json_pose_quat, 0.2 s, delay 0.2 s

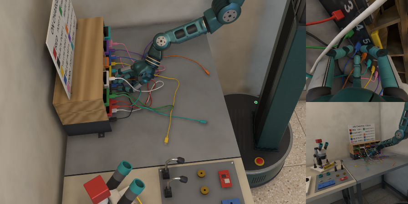R 570 206 43, 86 20 -47, 42 -79 44, 22, tips 0 -20 152, 16 10 152, -17 10 152. Base. Camera 245 1081 1058, 13 -61 -78, -99 -14 -6
{"arm": {"position": [0.570, 0.206, 0.043], "rotation": [0.075, 0.798, 0.312, 0.510], "gripper": 0.022, "thumb": [0.000, -0.020, 0.152], "index": [0.016, 0.010, 0.152], "middle": [-0.017, 0.010, 0.152]}, "base": [0.000, 0.000, 0.000]}

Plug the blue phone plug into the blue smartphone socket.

{"arm": {"position": [0.572, 0.206, 0.042], "rotation": [0.074, 0.798, 0.313, 0.510], "gripper": 0.010, "thumb": [0.000, -0.014, 0.153], "index": [0.011, 0.007, 0.152], "middle": [-0.012, 0.007, 0.152]}}
